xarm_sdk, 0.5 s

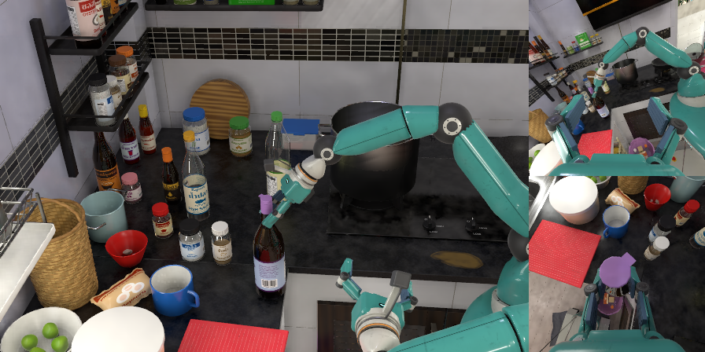R 686 -255 253, 63 18 -75, 27 -96 0, 33. L 435 187 483, 0 -100 -7, -93 2 -36, 96. Camera 485 1043 1267, 13 -82 -56, -99 -13 -4
right.set_servo_cartesian([686.4, -255.0, 253.3, -179.9, -41.0, 15.4])
right.set_gripper_position(290)
left.set_servo_cartesian([434.6, 186.9, 482.8, -101.0, -68.6, -169.5])
left.set_gripper_position(850)

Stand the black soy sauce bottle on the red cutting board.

right.set_servo_cartesian([684.1, -254.2, 274.9, -179.9, -41.0, 15.5])
right.set_gripper_position(0)
left.set_servo_cartesian([434.8, 186.9, 482.8, -101.0, -68.6, -169.5])
